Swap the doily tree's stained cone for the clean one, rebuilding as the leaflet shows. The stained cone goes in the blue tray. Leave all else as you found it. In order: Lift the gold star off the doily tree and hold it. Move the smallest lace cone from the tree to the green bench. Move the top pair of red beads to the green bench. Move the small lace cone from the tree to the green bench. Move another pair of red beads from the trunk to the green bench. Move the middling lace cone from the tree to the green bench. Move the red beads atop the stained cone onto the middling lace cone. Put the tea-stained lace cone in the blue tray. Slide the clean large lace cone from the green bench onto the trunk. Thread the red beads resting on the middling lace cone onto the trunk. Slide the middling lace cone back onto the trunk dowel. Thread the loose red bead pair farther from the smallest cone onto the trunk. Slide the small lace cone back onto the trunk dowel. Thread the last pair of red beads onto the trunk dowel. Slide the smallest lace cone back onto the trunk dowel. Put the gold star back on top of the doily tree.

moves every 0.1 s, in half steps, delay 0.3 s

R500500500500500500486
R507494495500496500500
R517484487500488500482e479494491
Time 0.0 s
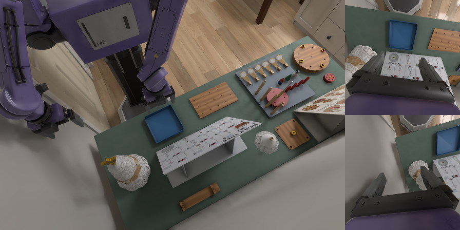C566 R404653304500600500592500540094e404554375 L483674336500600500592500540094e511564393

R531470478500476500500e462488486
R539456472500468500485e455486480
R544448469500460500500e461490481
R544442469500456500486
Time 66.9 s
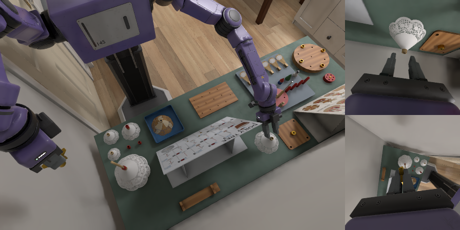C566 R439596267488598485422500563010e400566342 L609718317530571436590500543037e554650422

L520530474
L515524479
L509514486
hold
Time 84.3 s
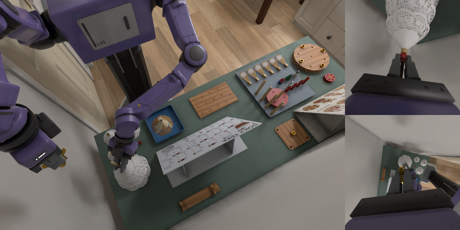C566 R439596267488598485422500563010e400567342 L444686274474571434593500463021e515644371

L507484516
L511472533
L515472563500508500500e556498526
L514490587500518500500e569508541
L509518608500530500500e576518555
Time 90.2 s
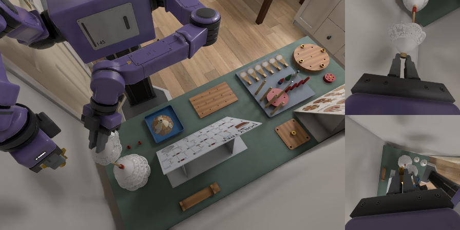C566 R439596267488598485422500563010e400566342 L442633280468571437589500454015e521608370

hold
hold
hold
hold
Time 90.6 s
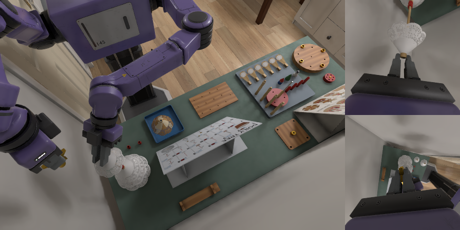C566 R439596267488598485422500563010e400566342 L444640273474571434593500463015e517609368

L502518500e502516498
L502534500
L502554500
L500562500
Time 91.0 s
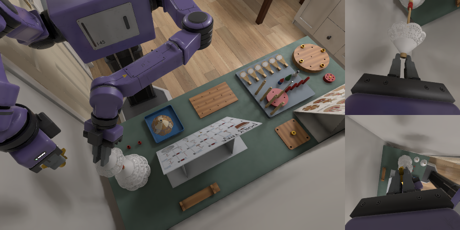C566 R439596267488598485422500563010e400566342 L444641274474571434593500463015e517609368

L500558500
L500546502e502524498
L500532500e504524501
L500528502e500520498
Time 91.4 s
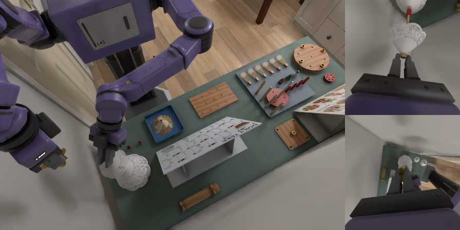C566 R439596267488598485422500563010e400567342 L444650273474571434593500463015e518613368

L500530500
L500542502
L500560500
L500578500e498540500
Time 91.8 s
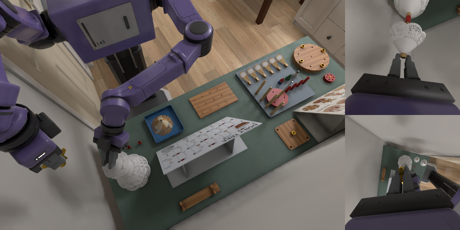C566 R439596267488598485422500563010e400566342 L444656273474571435593500463015e518617368

L500588500
L500584500
L500566500
L500548502
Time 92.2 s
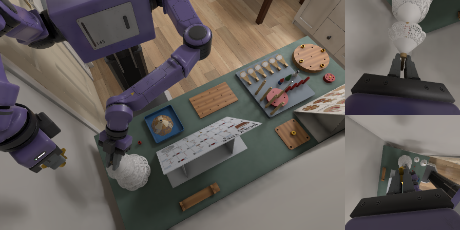C566 R439596267488598485422500563010e400566342 L444667273474571435593500463015e518621368

L500526502
hold
hold
hold
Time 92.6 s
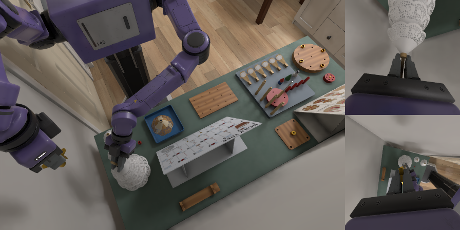C566 R439596267488598485422500563010e400567342 L444679274474571435593500463015e517627368

L500500500500500500521
hold
hold
hold
L502498502
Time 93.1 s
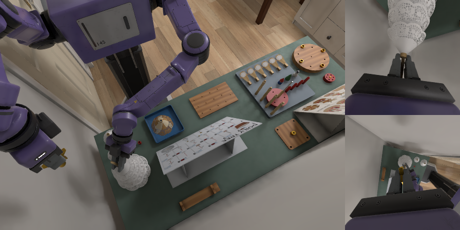C566 R439596267488598485422500563010e400567342 L444680274474571434593500463017e517627368

L505486513
L512474529500498500500e530490513
L515476552500494500500e543490520
L515494573500488500500e548498525
L510528586500482500500e538516523
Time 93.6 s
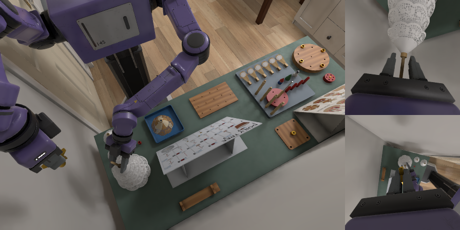C566 R439596267488598485422500563010e400567342 L444679274474571434593500463036e518627368

L505560589500478500500
L501584588500472500500
L500592584500470500500
L501596582500468500500e492566510
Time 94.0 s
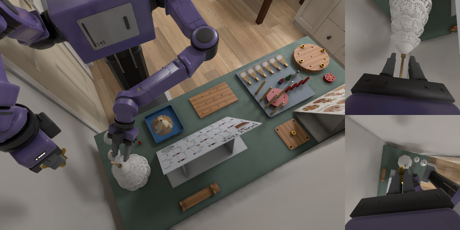C566 R439596267488598485422500563010e400567342 L447677285478571433595500469036e525627372

L500598578500468500500e483572511
L500602576500468500500e477576511
L499604571500470500500e470578514
L500608566500470500500
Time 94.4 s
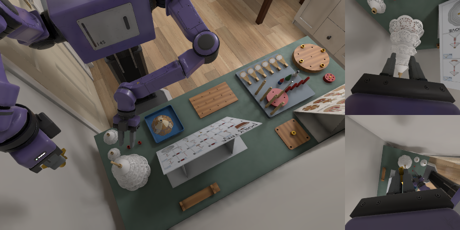C566 R439596267488598485422500563010e400567342 L447693300490571430599500486036e527635374

L502608558500470500500
L503604544500474500500
L505596526500480498500
L506574501500486498500
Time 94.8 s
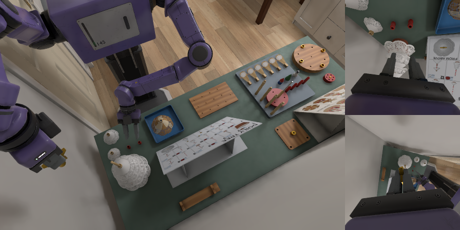C566 R439596267488598485422500563010e400567342 L447711313503571429600500505036e522649376

L505552485
L504526482
L502512490
hold
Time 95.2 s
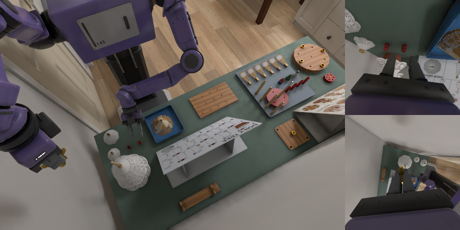C566 R439596267488598485422500563010e400567342 L448729318513571431598500519036e515659379

hold
hold
L503512488e495506503
L506524475
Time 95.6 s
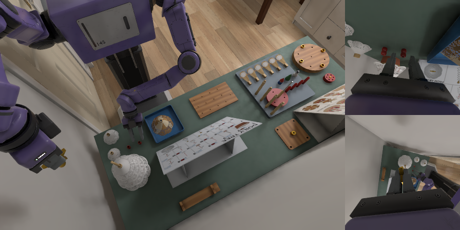C566 R439596267488598485422500563010e400567342 L448732316514571431598499520036e513660378

L509530469
L508524473
L505514485
L501506494
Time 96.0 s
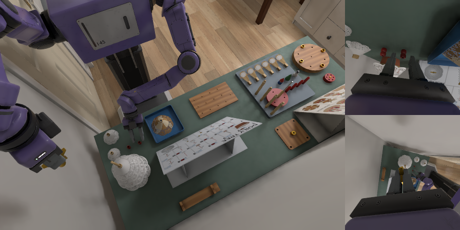C566 R439596267488598485422500563010e400566342 L449734314514571431598500520036e513660379

hold
hold
L500500502500500500464
hold
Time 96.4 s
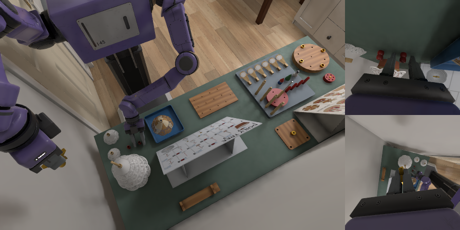C566 R439596267488598485422500563010e400566342 L450737311514571431598500520036e511660378

hold
hold
hold
hold
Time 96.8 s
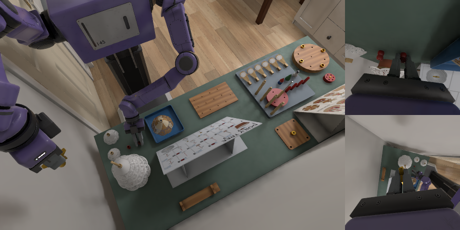C566 R439596267488598485422500563010e400566342 L450737311514571431598500520017e511660378

L500480500
L500456498
L499426496
L500408492e526470491
L499392485e527466489
L498382479e523462489
L496376472e516456483
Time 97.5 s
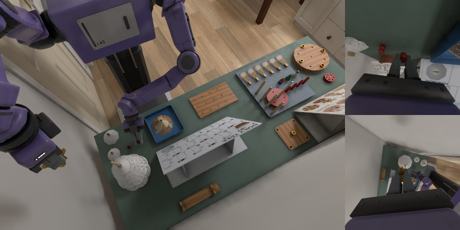C566 R439596267488598485422500563010e400566342 L450731311514571431598500520017e513658377

L497376469e510454482
L495378464500504500500e508452481
L494380460500510500500e510444482
L493382456500518500500e516440485
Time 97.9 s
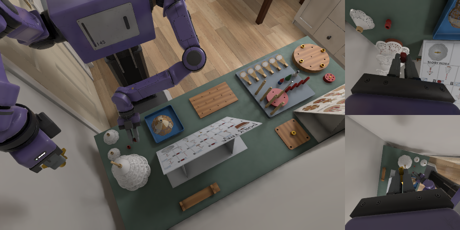C566 R439596267488598485422500563010e400567342 L449711308514571431598500520017e518651375

L492382453500526500500e519440490
L491384449500534500500e522440494
L491384447500538500500e519442496
L490388443498540502500e517446498
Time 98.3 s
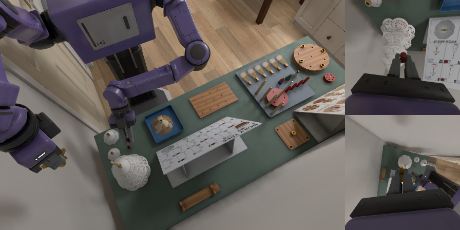C566 R439596267488598485422500563010e400567342 L448690301510571430599500515017e520642372

L488388440498538502500e507452495
L490392434500538502500e497458493
L488398432500536500500e484462488
L490424432500532500500e476476487
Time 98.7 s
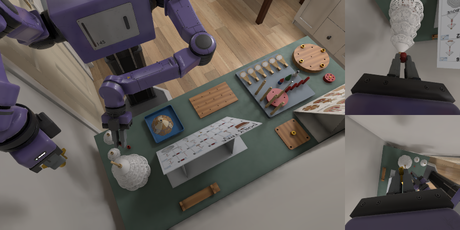C566 R439596267488598485422500563010e400567342 L447669292495571430600500493017e523631371

L489454436498526500500
L493494456498518500500
L497520477
L499526496
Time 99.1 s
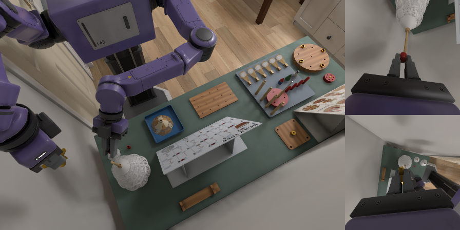C566 R439596267488598485422500563010e400566342 L445651280480571433596500471017e521624369

hold
hold
hold
hold
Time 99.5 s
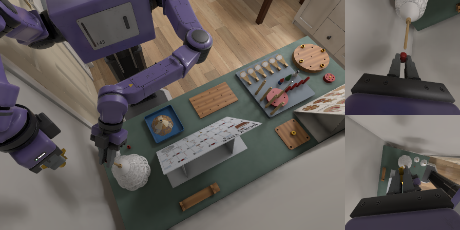C566 R439596267488598485422500563010e400566342 L444652274474571434593500464017e518625368

L502508498
L502514498
L504522499
L502522500
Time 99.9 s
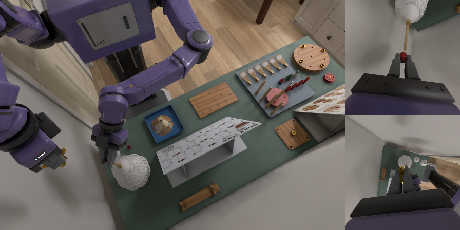C566 R439596267488598485422500563010e400566342 L444653274475571434593500464017e518625368

L500528502e502518502
L500536502e500524502
L500554500e499532504
L500568500e497534503
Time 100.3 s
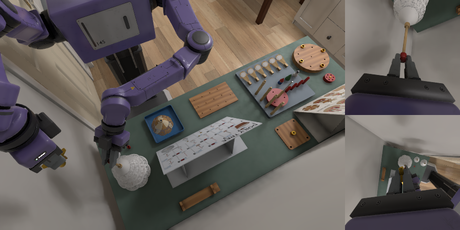C566 R439596267488598485422500563010e400566342 L444656274475571434593500464017e518627368

L500576500e499534506
L500572502e499532506
L500560502e499528506
L500542500
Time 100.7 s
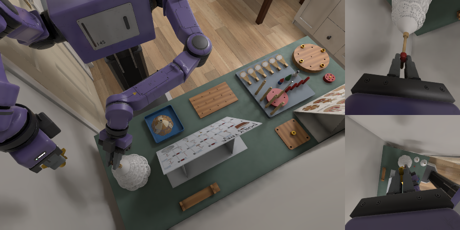C566 R439596267488598485422500563010e400567342 L444666274475571434593500464017e518631369

L500524500
hold
hold
hold
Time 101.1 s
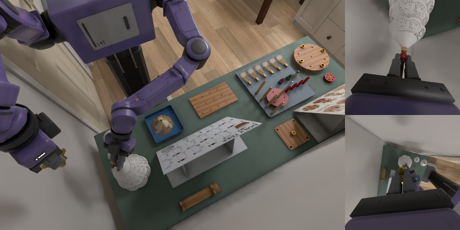C566 R439596267488598485422500563010e400567342 L444676274475571434593500464017e518637369

L500498500500500500520
hold
hold
L500500502
L502492509
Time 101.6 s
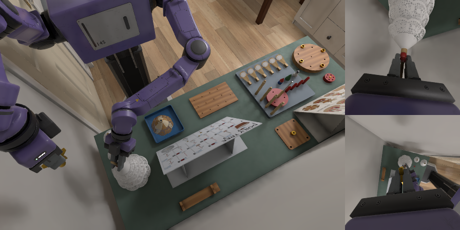C566 R439596267488598485422500563010e400567342 L444677274475571434593500464021e518637370

L507478522
L509466543500506500500
L502466568500514500500e552492526
L485482589500524500500e551502529
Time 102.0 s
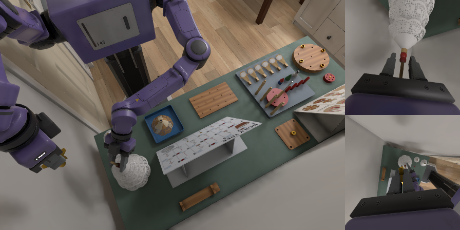C566 R439596267488598485422500563010e400567342 L444676274475571434593500464037e518637370

L463508603502534500500e543516530
L449532604502540500500e531524527
L442550598502544500500e522530523
L442560590500544500500e512532519
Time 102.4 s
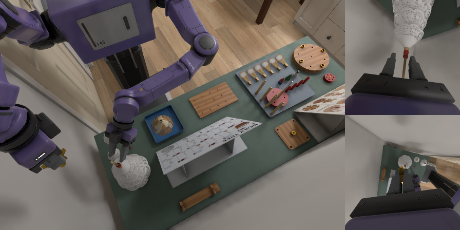C566 R439596267488598485422500563010e400567342 L444671285470570436590499457037e526635373

L443564582500546500500e505532515
L445570576500546500500e499532512
L446574570502544500500e492534509
L447582564502544500500e487536505
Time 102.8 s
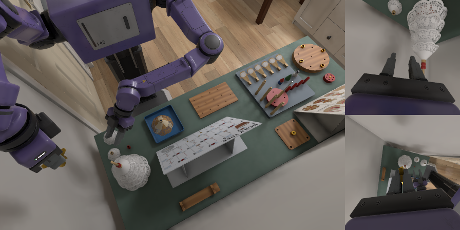C566 R439596267488598485422500563010e400567342 L435678302455571445577500436037e530640378

L449586555500544500500e479536502
L451594547500544500500e471536500
L455604539500544500500e462540498
L458606532500542500500e455544499
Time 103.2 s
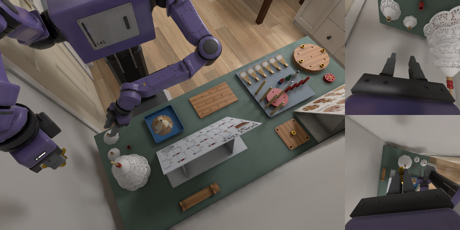C566 R439596267488598485422500563010e400567342 L425691315442571460557500418037e529646379

L465602521500536500500e451548500
L471586510500528500500
L473566502500518500500
L480542498
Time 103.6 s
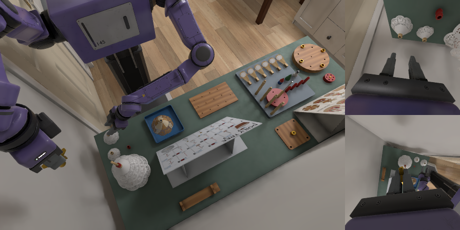C566 R439596267488598485422500563010e400566342 L417709322434571477533500406037e523653379

L488520499
L496506499
L500500500
hold
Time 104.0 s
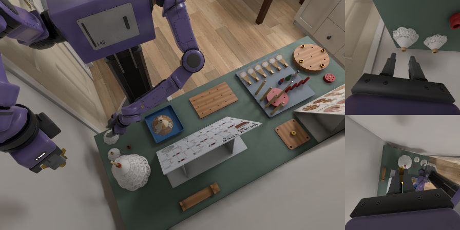C566 R439596267488598485422500563010e400567342 L412722323431571486520500402037e515659379

hold
L486512497
L475524494
L468530495
L474524496
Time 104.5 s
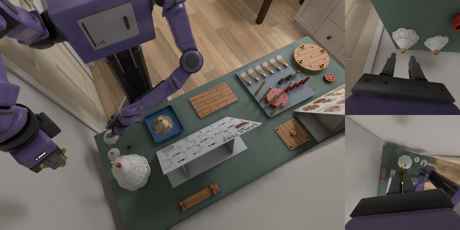C566 R439596267488598485422500563010e400567342 L411723323431571486520500402037e514660379

L484514499
hold
hold
L500500500
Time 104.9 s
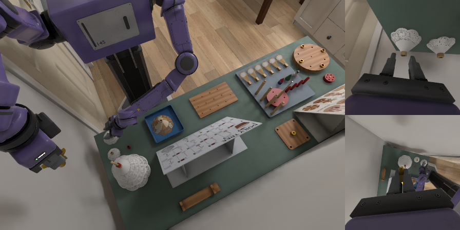C566 R439596267488598485422500563010e400567342 L407727322431571486520500402037e509662378

L500500500500500500464
hold
hold
hold
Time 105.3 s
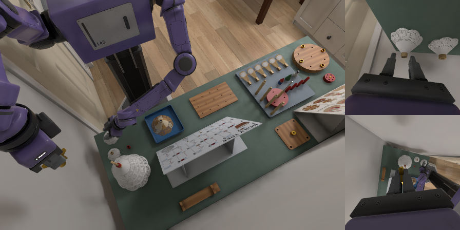C566 R439596267488598485422500563010e400567342 L406728322431571486520500402037e508662378

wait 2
L500480500500498500500e508496500
L500456498500496500500e518484494
L503424495500490500500e529466488
L506406491500484500500e536452483
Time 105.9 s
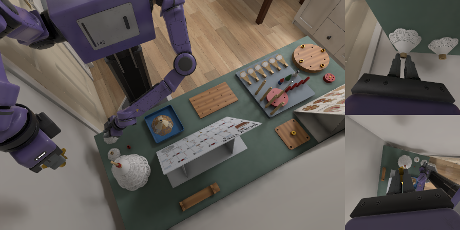C566 R439596267488598485422500563010e400567342 L406728322431571486520500402016e508662378

L512390484500476500500e539444482
L517382477500472500500e539440482
L521378470500470500500e534440485
L526380465500468500500e530440486
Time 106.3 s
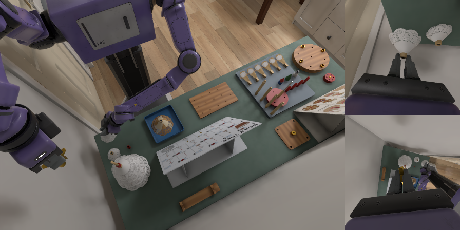C566 R439596267488598485422500563010e400567342 L407715321432571481527500404016e512657376

L532382458500466500500e525438487
L535384452500466500500e521440488
L538386447500464500500e517440489
L540390445500464500500e512440490
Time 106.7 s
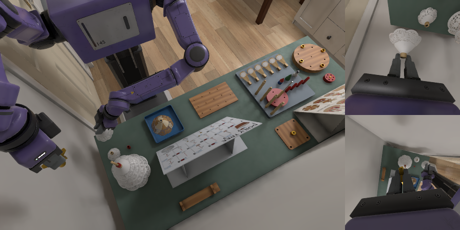C566 R439596267488598485422500563010e400567342 L411693316437571468545500411016e518647373

L543392442500464500500e506438489
L548394439500464500500e504438491
L551398435500464500500e502438492
L552400431500464500500e497442493
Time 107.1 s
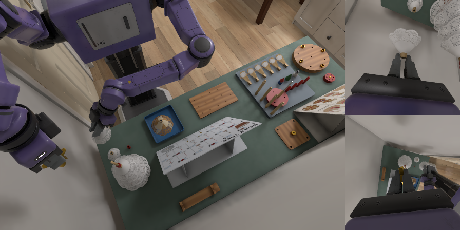C566 R439596267488598485422500563010e400567342 L418673306445571455563500423016e522636371

L554404430500464500500e492442490
L557408426500466500500e487444493
L562414421498466500500e483450492
L564424420498470500500e479458491
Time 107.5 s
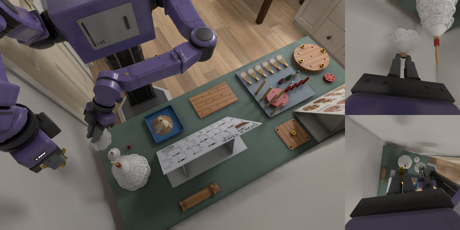C566 R439596267488598485422500563010e400567342 L426657296455571446577500436016e522625370

L559452425500472500500e481470494
L553484434500478500500e485488495
L536514457498484500500e493504496
L517530477498492500500e500514500
